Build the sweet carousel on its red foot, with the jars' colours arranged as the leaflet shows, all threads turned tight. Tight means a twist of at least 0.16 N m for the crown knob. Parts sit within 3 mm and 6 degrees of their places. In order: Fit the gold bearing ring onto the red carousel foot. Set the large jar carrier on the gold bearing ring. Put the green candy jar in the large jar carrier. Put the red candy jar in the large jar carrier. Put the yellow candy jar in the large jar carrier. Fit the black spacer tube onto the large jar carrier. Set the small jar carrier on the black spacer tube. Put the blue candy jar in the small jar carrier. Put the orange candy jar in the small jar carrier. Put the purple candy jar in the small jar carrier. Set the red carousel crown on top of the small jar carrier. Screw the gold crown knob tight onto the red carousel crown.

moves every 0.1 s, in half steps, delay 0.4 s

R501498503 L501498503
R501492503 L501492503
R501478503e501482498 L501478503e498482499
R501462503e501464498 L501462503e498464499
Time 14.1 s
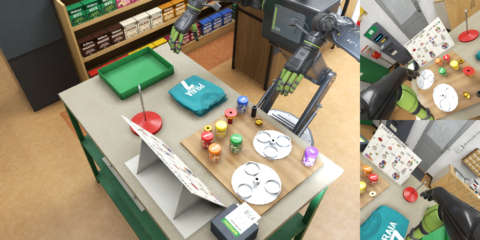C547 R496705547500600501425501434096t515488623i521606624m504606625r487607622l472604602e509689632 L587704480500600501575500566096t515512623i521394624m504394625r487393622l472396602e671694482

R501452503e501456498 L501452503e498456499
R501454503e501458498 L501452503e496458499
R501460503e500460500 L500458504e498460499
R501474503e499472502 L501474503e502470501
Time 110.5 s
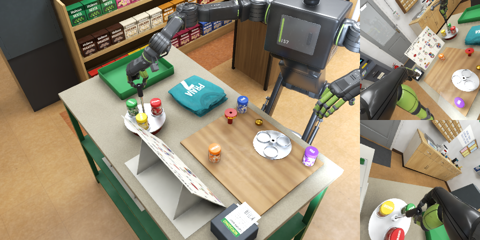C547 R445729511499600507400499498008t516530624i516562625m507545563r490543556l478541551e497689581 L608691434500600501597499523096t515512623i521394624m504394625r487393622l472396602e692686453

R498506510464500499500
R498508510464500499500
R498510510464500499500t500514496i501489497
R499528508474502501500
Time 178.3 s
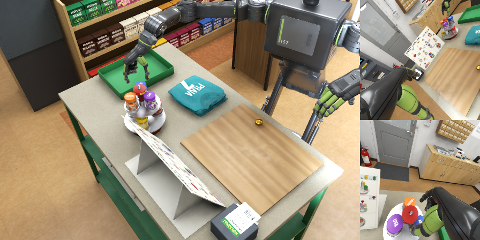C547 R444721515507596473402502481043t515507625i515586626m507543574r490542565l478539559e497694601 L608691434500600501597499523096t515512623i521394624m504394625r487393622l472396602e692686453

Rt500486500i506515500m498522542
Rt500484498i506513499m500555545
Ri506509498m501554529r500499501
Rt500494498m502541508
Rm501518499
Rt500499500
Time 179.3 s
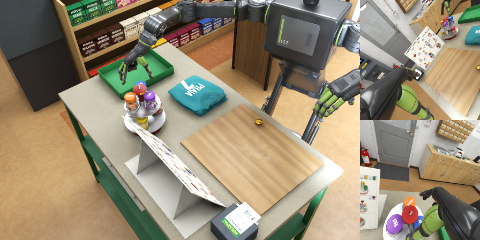C547 R444721515507596473402502480096t515488623i524605624m506605625r490540566l478539559e497694601 L608691434500600501597499523096t515512623i521394624m504394625r487393622l472396602e692686453

R510474491499492502500t500512501i500488501m500488500
R529474486501482503500t500513501i500487501m500488500
R550484483502472505500t500513500i500489500m500488500
R571504489502468507500t500512500i500489500m500488500
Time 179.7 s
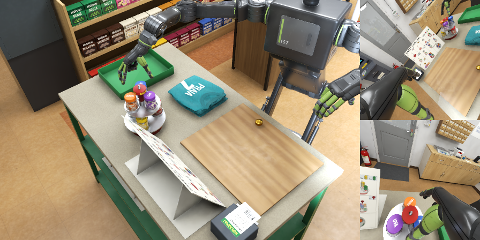C547 R444721515507596473402502480096t515488623i524605624m506606625r490540566l478539559e497694601 L608691434500600501597499523096t515512623i521394624m504394625r487393622l472396602e692686453

R589526496502466507500t500513500i500490500m500488500
R597536499502464505500t500506500i500489500m500489500
R600538498502462505500t500504500i500496500m500495500
R598536497504464506500t500503500i500496500m500496500
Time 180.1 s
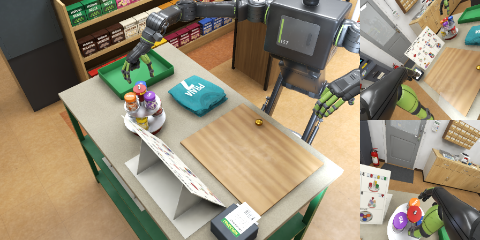C547 R451717511509596475406499465072t515504624i524590626m506591625r490540566l478539559e497694603 L608691434500600501597499523096t515512623i521394624m504394625r487393622l472396602e692686453

R598538497504464506500e506504524
R596538497502462505500t500501500m500499500e505502519
R598538497502462505500t500505499i500496499m500497499r500501499l501500499e504506512
R599538500502464505500t500502500i500498500m500499500l501500500e503508510
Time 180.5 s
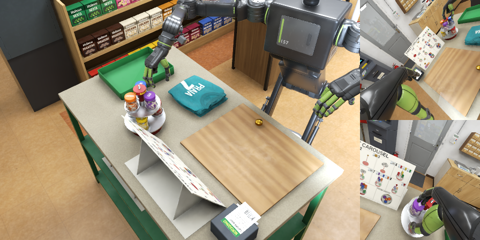C547 R472725511510597479420496441052t515512624i524579626m506579625r490540566l478539559e498697611 L608691435500600501597499523096t515512623i521394624m504394625r487393622l472396602e692686453

R597536499502464505500t500507499i500497499m500496499r500500498l501500499
R596536497502464505500t500499500i500502500m500501500r500500501l500500501
R598538497504464506500r500500501
R595538498504464506500m500502501
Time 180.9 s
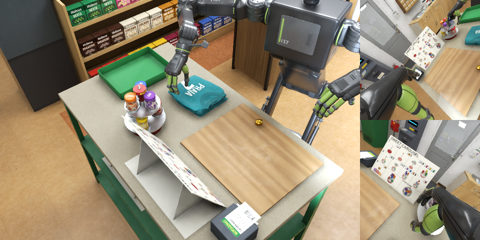C547 R491733510511598484437494423047t515515624i524577626m506577625r490540566l478539559e499697614 L608691434500600501597499523096t515512623i521394624m504394625r487393622l472396602e692686453

R598538497502464505500m500501501
R598536497502464505500
R597536499502464505500
R597536499502464505500
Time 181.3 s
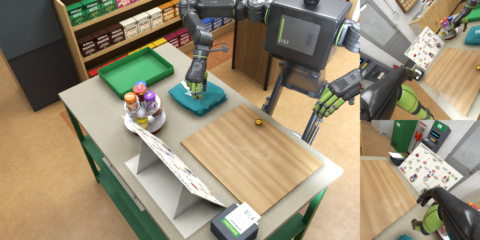C547 R515743510510599489464494407045t515517624i524577625m506577625r490540566l479539560e499701612 L608691434500600501597499523096t515512623i521394624m504394625r487393622l472396602e692686453

R597538499502464505500
R597538499503464508500e499524437
R597538499502464507500e505528431
R598536497502464505500
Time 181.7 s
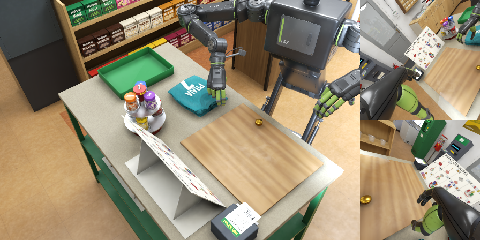C547 R536751510508599494491494401046t515516624i524577625m506577626r490540566l479539560e498706604 L608691434500600501597499523096t515512623i521394624m504394625r487393622l472396602e692686453

R597536499502464505500
R591534499502466505500
R579532501502470505500
R551530501501482503500
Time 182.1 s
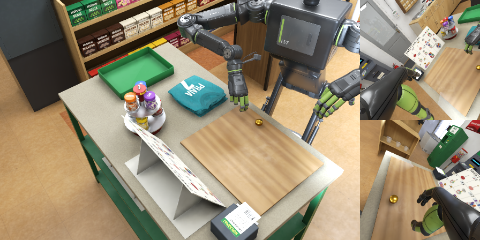C547 R558760509504600497519497402046t515516624i524577625m506577626r490540566l479539560e499713589 L608691434500600501597499523096t515512623i521394624m504394625r487393622l472396602e692686453

R523524502500492500500
R507514503
hold
hold
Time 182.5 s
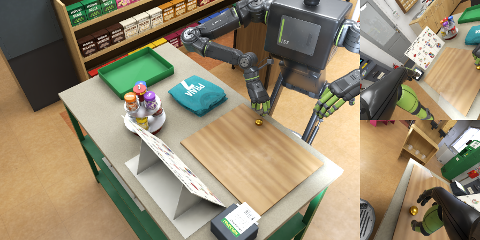C547 R576768509500600500542500409046t515516624i524577625m506577626r490540566l479539560e504720576 L608691434500600501597499523096t515512623i521394624m504394625r487393622l472396602e692686453

hold
hold
hold
R499498504
